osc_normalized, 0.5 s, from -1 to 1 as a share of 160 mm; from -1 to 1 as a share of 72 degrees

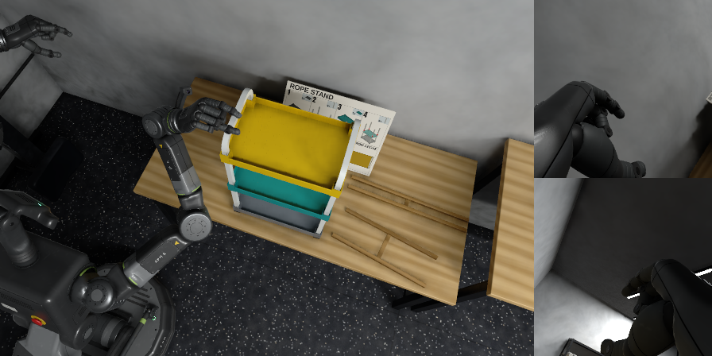R 560 -479 687, 1 -99 -12, 0 -12 99, 40, tips 15 9 125, 15 84 125, 6 44 74, -10 41 66, -21 39 59. L 691 123 595, 45 -47 -76, -61 46 -65, 40, tips 15 -9 125, 15 -84 126, 6 -43 74, -10 -41 66, -21 -39 60. Base. Camera 136 -713 1437, 38 14 -91, 34 -94 0

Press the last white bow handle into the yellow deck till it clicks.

[-0.008, 0.000, 0.002, 0.001, 0.002, 0.002, 0.18, 0.000, 0.000, 0.000, 0.000, 0.000, 0.000, 0.000, 0.000, 0.000, 0.000, 0.000, 0.000, 0.000, 0.000, 0.000, 0.000, 0.000, 0.000, 0.000, 0.000, 0.000, 0.17, 0.000, 0.000, 0.000, 0.000, 0.000, 0.000, 0.000, 0.000, 0.000, 0.000, 0.000, 0.000, 0.000, 0.000, 0.000, 0.000, 0.000, 0.000]
